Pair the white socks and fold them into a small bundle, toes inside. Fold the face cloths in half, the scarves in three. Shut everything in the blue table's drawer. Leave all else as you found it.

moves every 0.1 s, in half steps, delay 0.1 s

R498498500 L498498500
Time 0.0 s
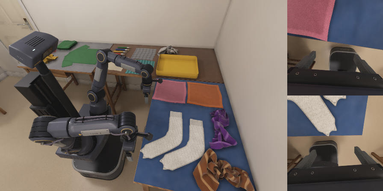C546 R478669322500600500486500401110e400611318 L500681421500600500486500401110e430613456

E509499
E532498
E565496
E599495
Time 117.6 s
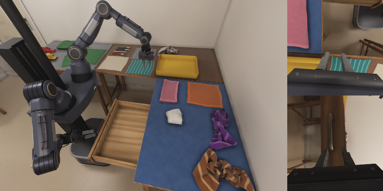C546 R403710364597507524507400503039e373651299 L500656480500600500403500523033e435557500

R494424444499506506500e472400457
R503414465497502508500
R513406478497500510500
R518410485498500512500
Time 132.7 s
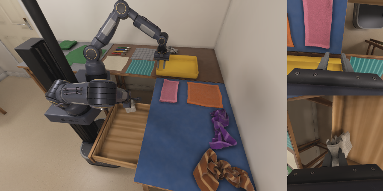C546 R463690416500586552499552414015e462582334 L528656476500600500403500523033e464557496

R456562502
R465554499
R476544499
R482534499
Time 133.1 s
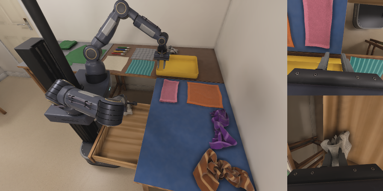C546 R455702417499586552500552414015e464603326 L528656476500600500403500523033e464557496

R488526498
hold
R496504499
hold
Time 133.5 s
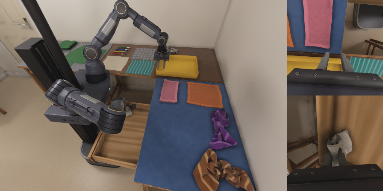C546 R454705416500586552500552414015e463608324 L528656476500600500403500523033e464557496

hold
hold
hold
R500500500
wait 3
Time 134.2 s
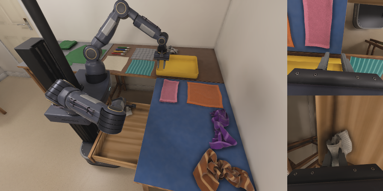C546 R454705416499586552500552414015e463608324 L528656476500600500403500523033e464557496

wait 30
R497500492
R496500482500496500500
R492502471502494500500
R491504465502494498500
R489508463500494498500
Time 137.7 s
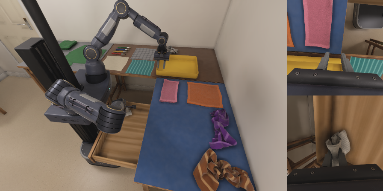C546 R453706412498585552502552415015e461605322 L528656476500600500403500523033e464557496

R489510463500494500500
R489514463e485494482
R489516465e483506478
R489520467
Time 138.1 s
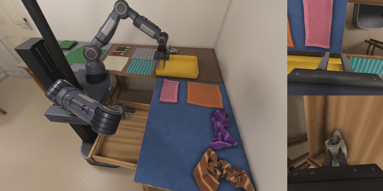C546 R451709404497585552505552415015e458604318 L528657476500600500403500523033e464558496

R492522471
R490526473
R490526473
R493524477
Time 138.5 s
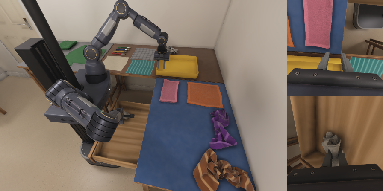C546 R450714398497585552505552415015e456607314 L528656476500600500403500523033e464557496

R494522483
R494518489
R497512492
R497506494
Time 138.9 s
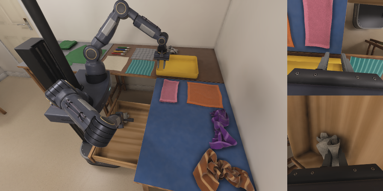C546 R449718395497585553505553415015e454609313 L528656476500600500403500523033e464557496

hold
hold
R498502500
R498502500498500500510
R499500504498500500509
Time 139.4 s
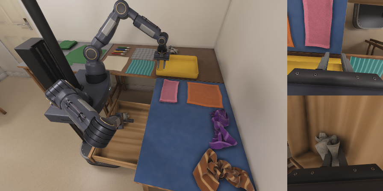C546 R449718395497585553505553415015e454609312 L528656476500600500403500523033e464557496

R499498506498500498520
R497496508
R497494510500500500524
R498492512
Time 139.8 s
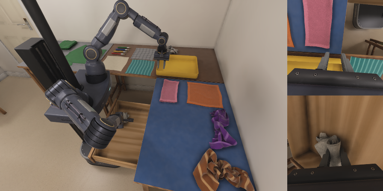C546 R449717396497585552505552415026e454610313 L528656476500600500403500523033e464557496

R497494510
R498496502
R499496492
R503494481
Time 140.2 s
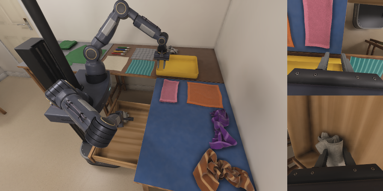C546 R449717397497585552505552415042e455609313 L528656476500600500403500523033e464557496

R506494473
R513490466
R515486466
R517474465
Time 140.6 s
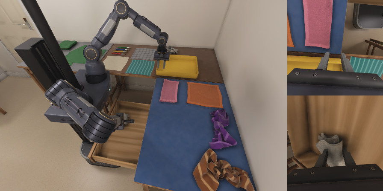C546 R451715390497585552505553415042e455600315 L528656476500600500403500523033e464557496

R517462465
R522446469
R527434474
R524428486e498396575
